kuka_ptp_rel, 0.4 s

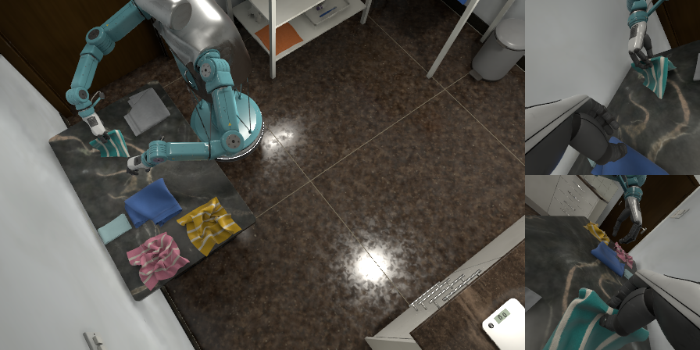R joints 90 5 -80 54 100 -55 -40, 610 70 850, 2 9 -100, 18 98 9, 1, tips 15 32 124, 20 46 124, 5 49 125. L joints 55 65 -33 105 76 -64 -2, 560 330 902, 8 -4 -100, -86 51 -8, 26, tips 15 -26 124, 21 -68 125, 4 -68 125. Torso joints 209. Base. Camera 483 1157 2409, -20 -31 -93, -81 59 -3

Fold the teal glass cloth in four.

R: PTP_REL {A1 2.30, A2 -1.25, A3 0.37, A4 -1.48, A5 3.69, A6 0.91, A7 -0.80}
R: GRIP(0.0)
L: GRIP(26.3)
